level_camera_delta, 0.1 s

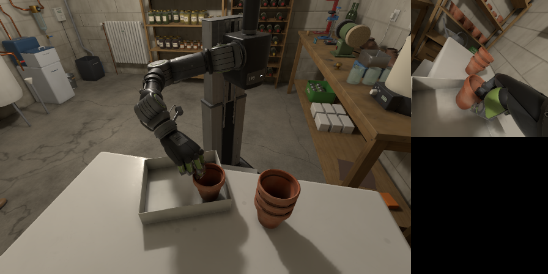R -38 416 390, 16 97 -15, 72 -22 -66, 16, tips 16 33 113, 26 66 113, 7 66 115, -12 46 63, -26 44 58. Camera 496, -2 61 80, 100 3 0

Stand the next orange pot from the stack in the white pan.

R500498500500500500502t500497500i500503500m500503500r500500500l500500500
